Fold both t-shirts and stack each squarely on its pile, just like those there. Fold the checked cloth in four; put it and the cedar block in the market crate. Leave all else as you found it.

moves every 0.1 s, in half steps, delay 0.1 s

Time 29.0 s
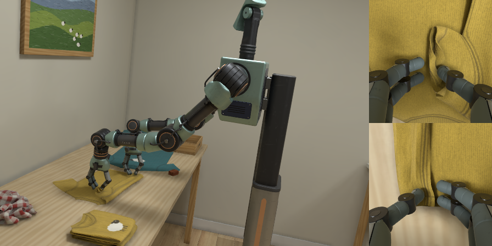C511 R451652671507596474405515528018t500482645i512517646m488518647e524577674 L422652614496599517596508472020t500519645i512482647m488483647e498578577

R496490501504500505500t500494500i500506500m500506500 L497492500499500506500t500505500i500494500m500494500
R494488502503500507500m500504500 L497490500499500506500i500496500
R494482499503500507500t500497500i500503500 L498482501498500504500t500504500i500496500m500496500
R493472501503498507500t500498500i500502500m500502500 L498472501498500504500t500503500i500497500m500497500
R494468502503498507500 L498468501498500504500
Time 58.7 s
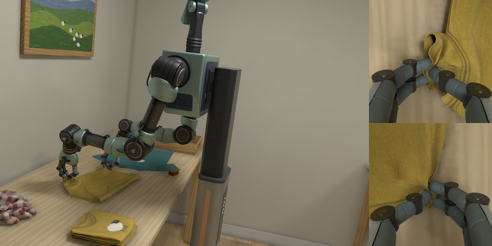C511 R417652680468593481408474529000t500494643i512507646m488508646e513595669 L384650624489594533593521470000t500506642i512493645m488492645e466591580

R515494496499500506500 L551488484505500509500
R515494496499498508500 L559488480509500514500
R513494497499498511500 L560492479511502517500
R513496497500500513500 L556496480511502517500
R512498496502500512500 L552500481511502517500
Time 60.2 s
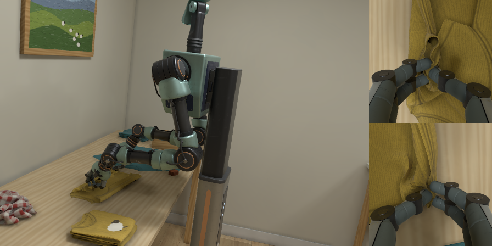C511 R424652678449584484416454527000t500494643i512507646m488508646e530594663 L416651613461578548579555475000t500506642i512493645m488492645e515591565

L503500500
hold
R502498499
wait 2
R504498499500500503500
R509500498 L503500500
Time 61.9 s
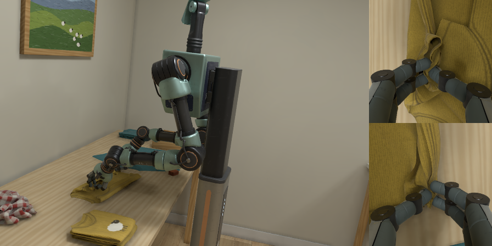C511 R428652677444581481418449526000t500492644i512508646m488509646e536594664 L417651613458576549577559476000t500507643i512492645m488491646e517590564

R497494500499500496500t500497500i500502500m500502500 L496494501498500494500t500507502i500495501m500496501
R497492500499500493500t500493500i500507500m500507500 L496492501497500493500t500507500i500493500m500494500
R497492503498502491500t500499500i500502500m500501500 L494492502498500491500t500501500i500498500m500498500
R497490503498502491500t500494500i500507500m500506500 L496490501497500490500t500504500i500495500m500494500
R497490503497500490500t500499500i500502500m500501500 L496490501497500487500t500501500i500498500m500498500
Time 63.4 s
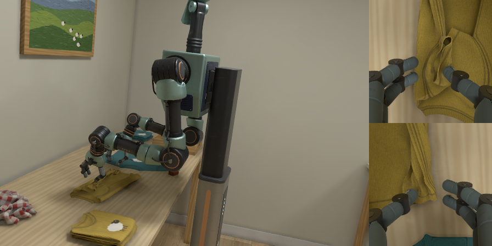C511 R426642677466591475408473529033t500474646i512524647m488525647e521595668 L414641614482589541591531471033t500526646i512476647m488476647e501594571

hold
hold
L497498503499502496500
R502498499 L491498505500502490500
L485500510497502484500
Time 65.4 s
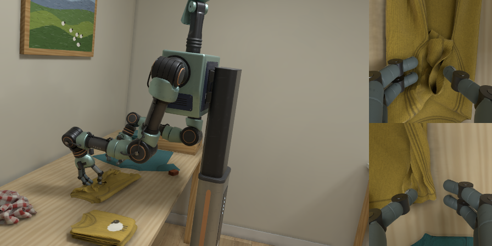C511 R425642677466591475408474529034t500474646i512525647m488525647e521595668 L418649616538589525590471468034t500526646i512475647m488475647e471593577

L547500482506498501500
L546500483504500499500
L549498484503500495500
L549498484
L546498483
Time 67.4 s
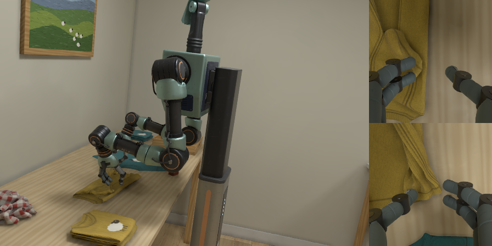C511 R425642678470592475407477530033t500475646i512524647m488524647e518595668 L439642605525592530593485468041t500530646i512472647m488472647e501595567

R491504505501502489500 L474502487490502510500
R491504505501502489500t500504499i500496499m500496499 L473504486492502512500t500506500i500494500m500494500
R492504506501502489500t500501500i500499500m500499500 L471502487492500512500t500503500i500497500m500497500
R492504506501502492500t500504499i500497499m500497499 L471502487492500512500t500506500i500494500m500494500
R492504506501502489500t500499500i500501500m500500501 L471502487489500512500t500503500i500496500m500496500
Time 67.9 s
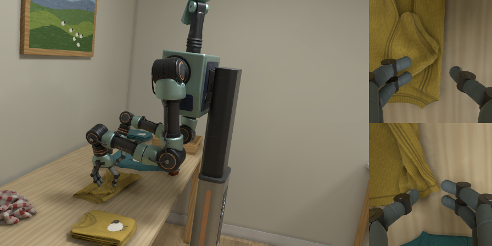C511 R422644680478595477406485531028t500477645i512522646m488522647e512595670 L432643602517596524594491468051t500535646i512467647m488467647e499595568

R492506506501502489500t500503499i500498499m500497499 L471502487490502510500t500507500i500493500m500493500
R489504506501502489500t500501500i500499500m500499500 L470502488492502512500t500503500i500496500m500497500
R491504505502502490500t500503500i500498500m500498499 L473502489492502512500t500506500i500493500m500494500
R493502503501502492500t500506499i500496500m500495499 L478502489492500509500i500496500m500496500
R497502503501502494500t500499501i500500501m500500501 L482502491494500508500t500505500i500495500m500495500
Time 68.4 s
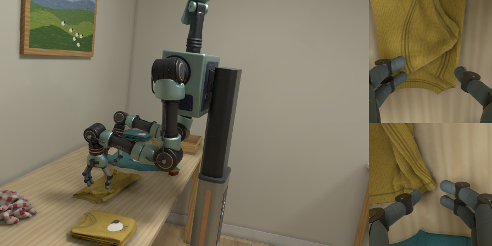C511 R420646681487597478406495532021t500481645i512520646m488519646e504594672 L423644599508599515594498467068t500543646i512458647m488458647e496595570

R497502503502500496500m500501501 L489500493495500507500
R498500501500500497500 L495500497i500498500
R500498500
hold
hold
L503504500
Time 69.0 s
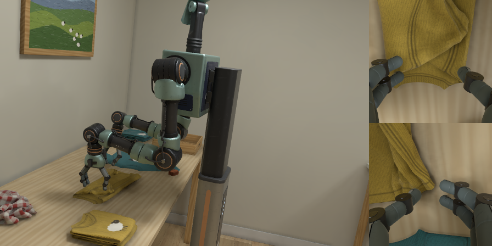C511 R419646682489597478406497533024t500479646i512520647m488520647e502594672 L422644598505599513594500467074t500546646i512455647m488456647e495595570

L504510502498500501500
L504518505
L504522505497500503500
L504522505
L505522503497500503500
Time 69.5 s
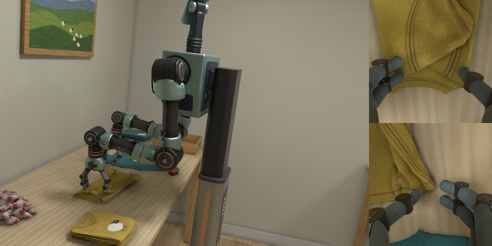C511 R419646682489597478406497533024t500479646i512520647m488520647e502594672 L422649599504599512594500467074t500546646i512455647m488456647e497595572

L504520502
L503516503500500503500
hold
hold
hold
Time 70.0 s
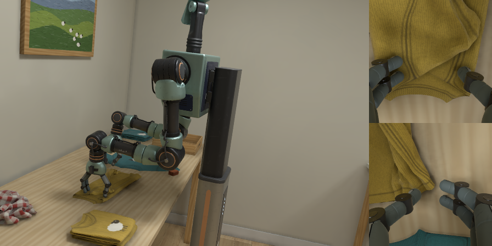C511 R419646682489597478406497533024t500479646i512520647m488520647e502594672 L422652600502599511594502467074t500546646i512455647m488456647e498595573

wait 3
L503500500
L503502500
hold
L502502499
L502502499
L500502500
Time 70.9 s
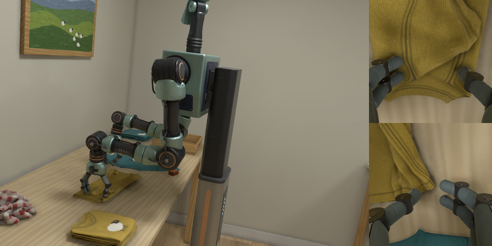C511 R419646682489597478406497533024t500479646i512520647m488520647e502594672 L422653600502599511594502467074t500546646i512455647m488456647e498595573

L500502500
hold
L503500500
L503500500
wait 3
L502500499500500503500m500499500
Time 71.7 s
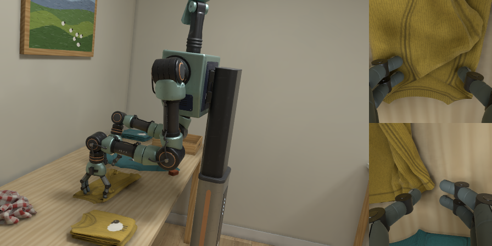C511 R419646682489597478406497533024t500479646i512520647m488520647e502594672 L422654600502599511594502467074t500546646i512455647m488455647e498595573

L502500499501500504500
L503500500t500503500i500497500m500496500
L500500500
L497502500t500506499i500496500m500494499
L496502501t500506499i500496500m500494499
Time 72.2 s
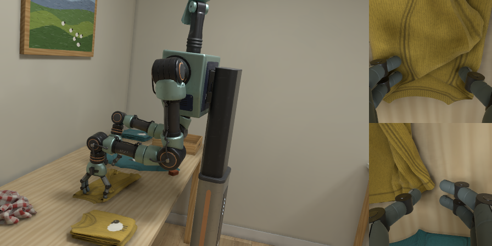C511 R419646682489597478406497533024t500479646i512520647m488520647e502594672 L422654600500599511594503467080t500549646i512453647m488452647e498595573

L496500501t500507499i500496500m500494499
L496500501t500507500i500496500m500493500
L496500501t500506500m500496500
L496500501t500507500i500496500
L497500503i500496500
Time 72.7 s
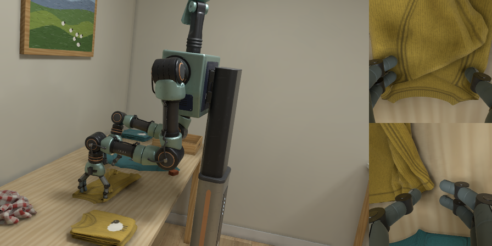C511 R419646682489597478406497533024t500479646i512520647m488520647e502594672 L420654600501599511594503467094t500557645i512447647m488445646e497595573

L497500503t500507499i500495499m500497500
L496500501
L496500501t500507499i500495500m500495500
L496500501t500505500i500497500
L496500501t500507499i500495500m500493500
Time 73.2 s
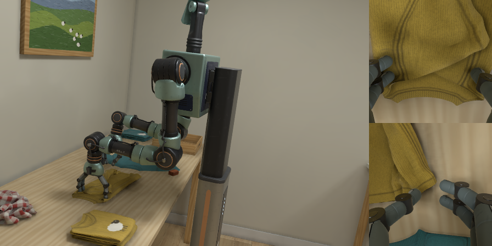C511 R419646682489597478406497533024t500479646i512520647m488520647e502594672 L419654601501599511594503467108t500565644i512441647m488441646e495595573

L496500501t500505500i500497500m500495500
L496500501t500507500i500494500m500491500
L497498503t500504500
Lt500501500m500494500
L500500500t500499501m500498500
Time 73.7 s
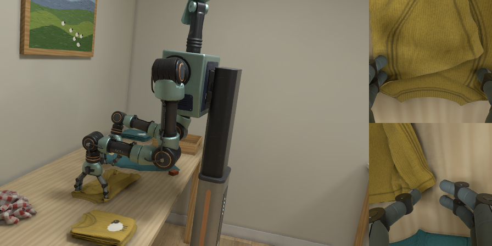C511 R419646682489597478406497533024t500479646i512520647m488520647e502594672 L418654601501599511594503467123t500572644i512434646m488430646e494595574

Lm500503500
Lt500498501m500504500
Lt500494502i500503501m500502501
Lt500489503i500506502m500503502
Lt500486503i500508502m500506502
Lt500487502i500507501m500507502
Lt500489502i500505501
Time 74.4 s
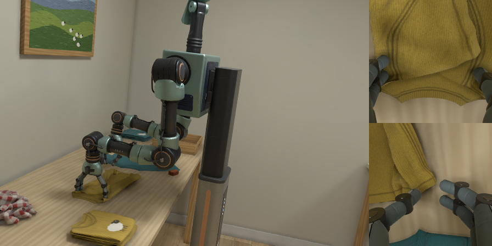C511 R419646682489597478406497533024t500479646i512520647m488520647e502594672 L418654601501599511594503467113t500566646i512439648m488434648e494595574

L500502500t500493501i500503500
Lt500496501i500500499m500501500
Lt500498500i500499499m500499499
Lt500499499i500498499
hold
Lm500500499
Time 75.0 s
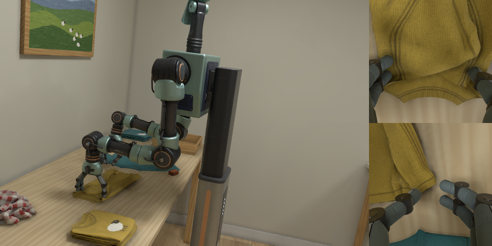C511 R419646682489597478406497533024t500479646i512520647m488520647e502594672 L417654601501599511594503467105t500561646i512442647m488437648e493595574

Lt500499500
R502500499
R501506494498496501500
R498512488498494501500
R497516484497492503500
R495518481497490503500 Lt500499500
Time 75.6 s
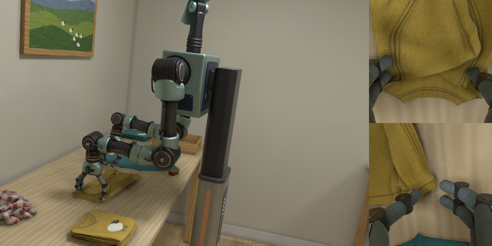C511 R419648680489597477404496529024t500479646i512520647m488520647e502593672 L417654601501599511594503467105t500561646i512442647m488437647e494595574

R496520480495488504500
R496518483497490503500
R499516486497492503500
R498510488498494501500 Lt500499500
hold
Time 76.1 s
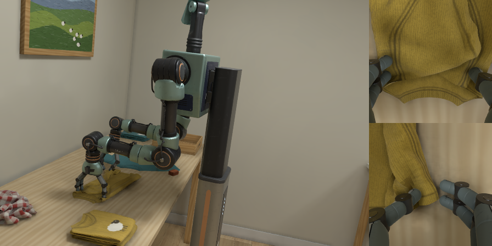C511 R418653676489596473402495522024t500479646i512520647m488520647e501593671 L417654602501599511594503467105t500561645i512442647m488437647e494595574

hold
hold
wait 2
R502502499
R502504499
R500506497
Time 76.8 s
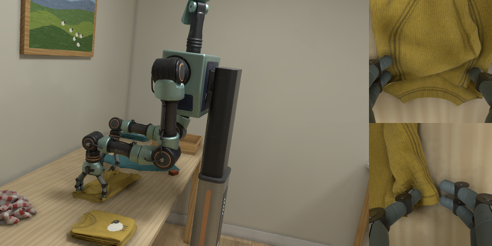C511 R417654675490596473402495521024t500479646i512520647m488520647e500593671 L417654601501599511594503467105t500562645i512442647m488437647e494595574

R500506497
R500506497
hold
Rm500502501
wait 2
Rm500503501
hold
